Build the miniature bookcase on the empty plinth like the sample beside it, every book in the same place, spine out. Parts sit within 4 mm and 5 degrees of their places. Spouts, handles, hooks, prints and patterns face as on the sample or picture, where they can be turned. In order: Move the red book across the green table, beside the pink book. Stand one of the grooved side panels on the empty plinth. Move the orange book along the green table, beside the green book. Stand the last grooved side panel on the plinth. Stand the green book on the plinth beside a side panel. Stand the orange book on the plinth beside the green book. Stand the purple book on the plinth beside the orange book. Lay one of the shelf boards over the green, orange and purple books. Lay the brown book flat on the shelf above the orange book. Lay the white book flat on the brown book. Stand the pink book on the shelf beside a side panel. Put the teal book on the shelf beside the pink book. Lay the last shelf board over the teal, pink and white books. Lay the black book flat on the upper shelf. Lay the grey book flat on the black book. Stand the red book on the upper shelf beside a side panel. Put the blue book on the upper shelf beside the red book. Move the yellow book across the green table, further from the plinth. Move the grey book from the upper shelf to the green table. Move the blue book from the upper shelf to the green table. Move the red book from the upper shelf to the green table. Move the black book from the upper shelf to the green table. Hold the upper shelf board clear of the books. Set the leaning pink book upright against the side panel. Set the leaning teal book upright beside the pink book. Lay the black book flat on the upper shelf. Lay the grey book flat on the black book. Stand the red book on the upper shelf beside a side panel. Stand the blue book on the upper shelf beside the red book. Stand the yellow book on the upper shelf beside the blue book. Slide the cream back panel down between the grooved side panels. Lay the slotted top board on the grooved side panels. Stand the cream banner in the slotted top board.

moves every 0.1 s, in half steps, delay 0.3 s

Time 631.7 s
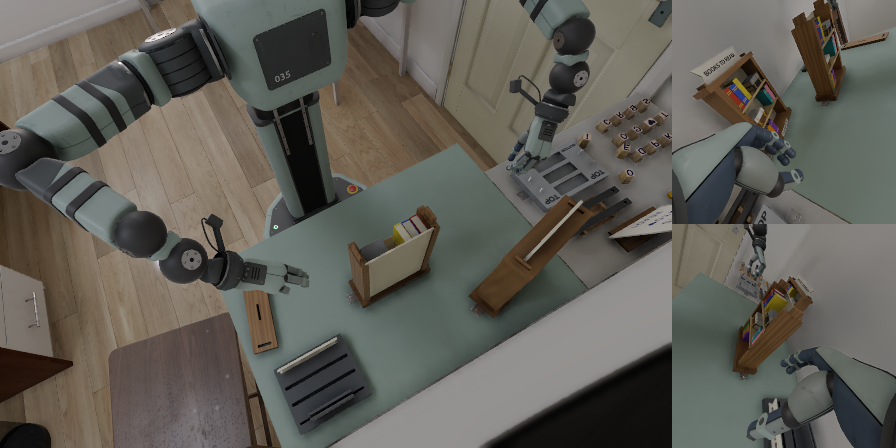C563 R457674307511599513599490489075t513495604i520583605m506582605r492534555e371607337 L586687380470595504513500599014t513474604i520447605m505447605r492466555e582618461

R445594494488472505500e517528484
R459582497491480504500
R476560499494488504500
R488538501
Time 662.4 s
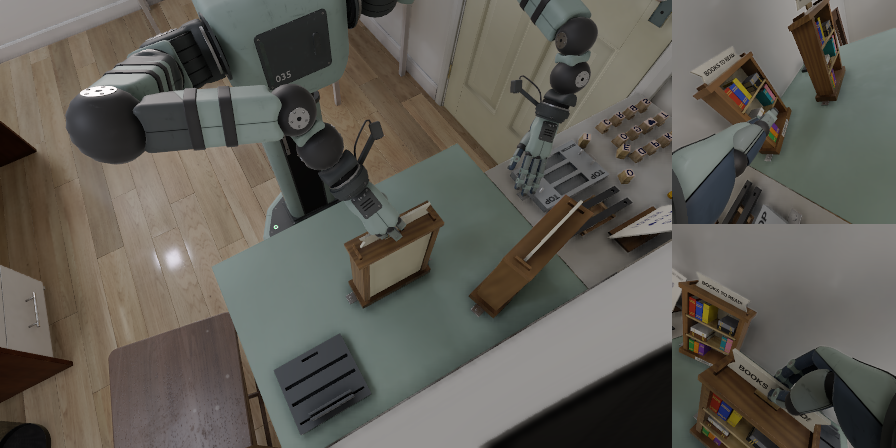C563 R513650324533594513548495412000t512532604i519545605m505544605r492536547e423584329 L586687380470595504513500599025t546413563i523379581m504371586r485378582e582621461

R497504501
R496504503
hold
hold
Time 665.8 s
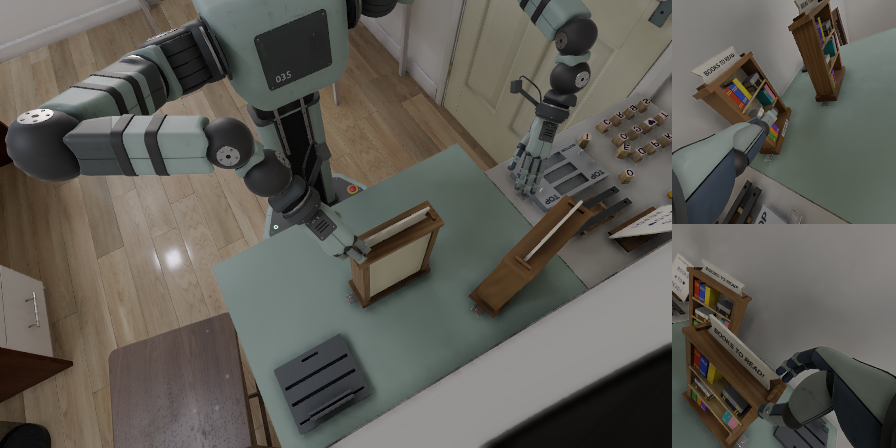C563 R495652318529594517558497419040t513513605i520565606m505565606r492534554e399590328 L586687379470595504513500599025t546413563i523379581m504371586r485378582e582621461

R396550467501480503500t500496500
R397552468499480502500
R399556469499480502500
R399558469499480502500
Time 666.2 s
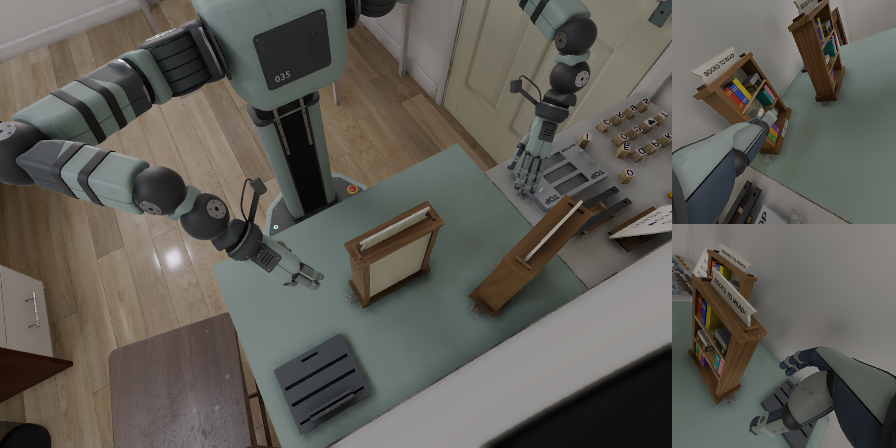C563 R468661309524594522572498431069t513498605i520579606m505580606r492534555e375601335 L586687380470595504513500599025t546413563i523379581m504371586r485378582e582621461

R401560470499480502500
R405558471499480502500
R416552475499484502500
R432544479499486502500
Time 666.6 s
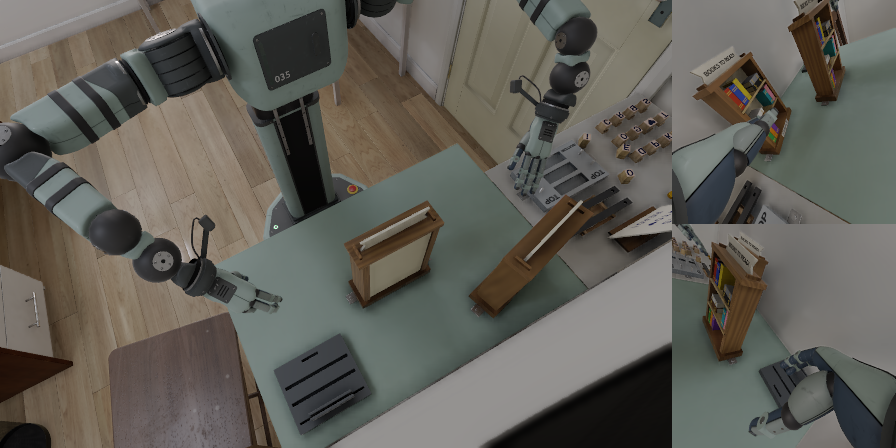C563 R448673303520595525581498441070t513498605i520580606m505581606r492534555e363609343 L586687380470595504513500599025t546413563i523379581m504371586r485378582e582621461

R453532487499490502500
R472518493499494502500
R487508498
hold
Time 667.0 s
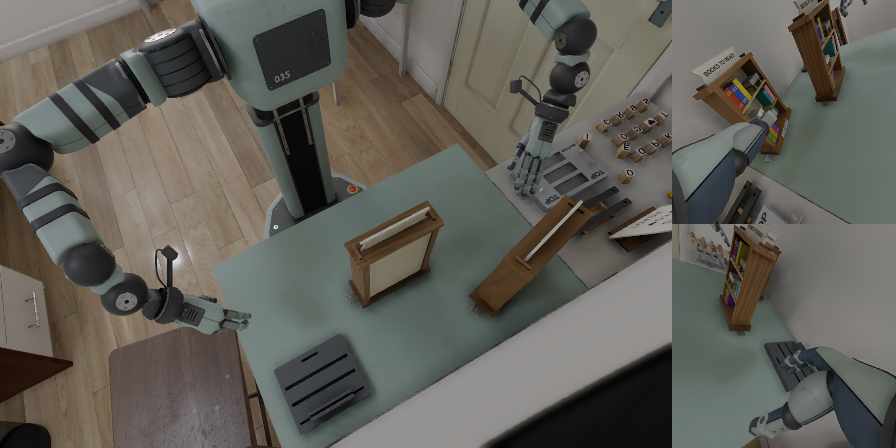C563 R428685296516595527588499452070t513498605i520580606m505581606r492534555e361613345 L586687379470595504513500599025t546413563i523379581m504371586r485378582e582621461

hold
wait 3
R501498503
hold
R501498503
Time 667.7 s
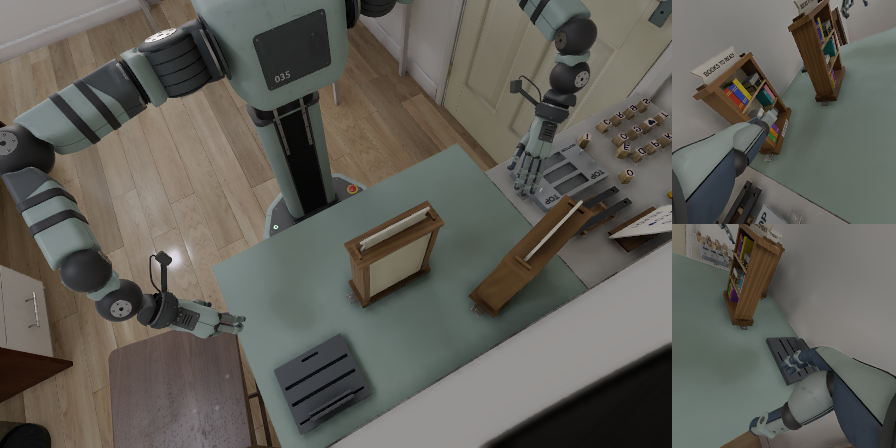C563 R426687295515595527589499454070t513498605i520580606m505581606r492534555e361613345 L586687379470595504513500599025t546413563i523379581m504371586r485378582e582621461

hold
hold
hold
hold
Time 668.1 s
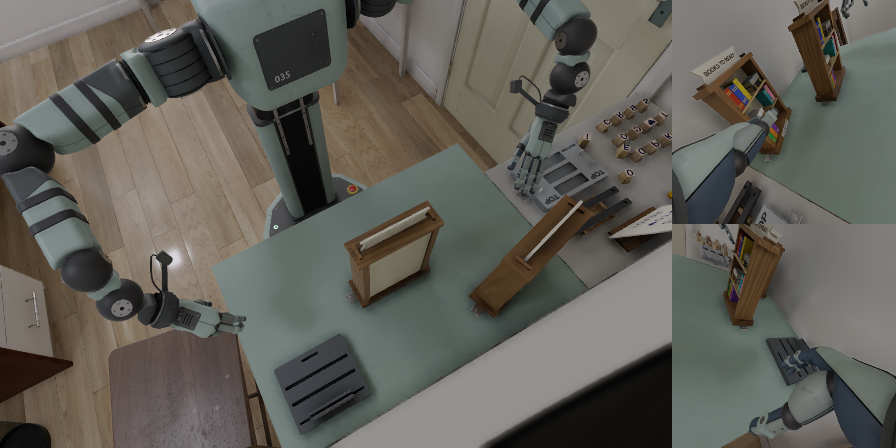C563 R426687296515595527589499454070t513498605i520580606m505581606r492534555e361613345 L586687379470595504513500599025t546413563i523379581m504371586r485378582e582621461

hold
hold
hold
hold
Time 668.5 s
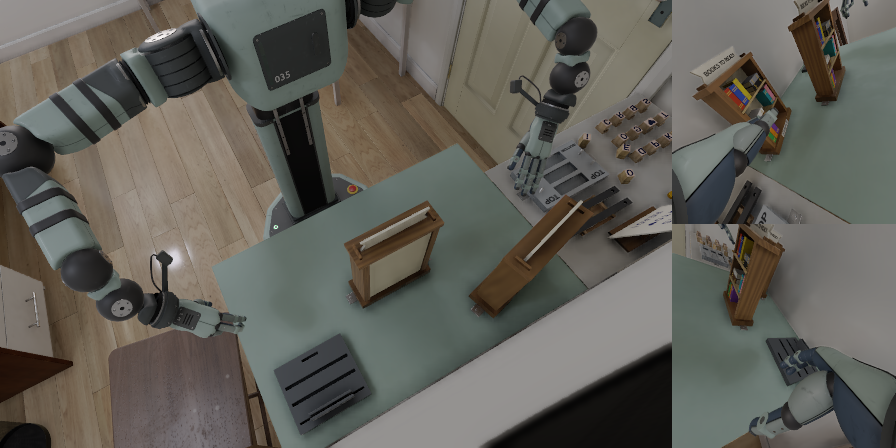C563 R426687296515595527589499454070t513498605i520580606m505581606r492534555e361613345 L586687379470595504513500599025t546413563i523379581m504371586r485378582e582621461

hold
hold
hold
hold
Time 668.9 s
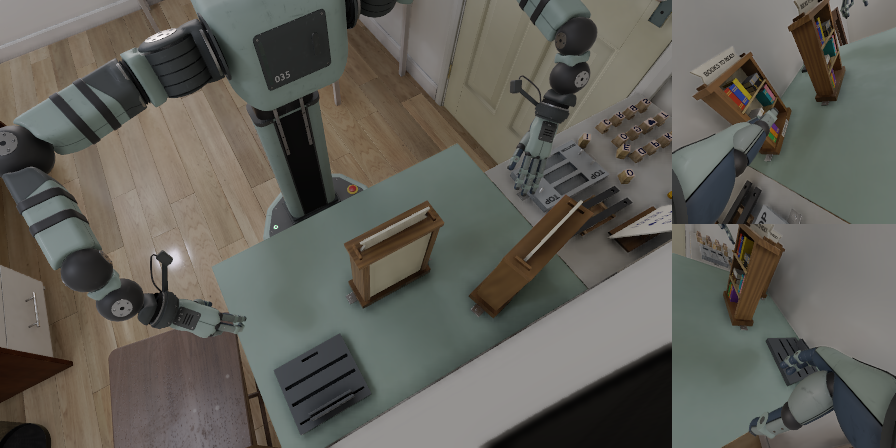C563 R426687296515595527589499454070t513498605i520580606m505581606r492534555e361613345 L586687379470595504513500599025t546413563i523379581m504371586r485378582e582621461

done
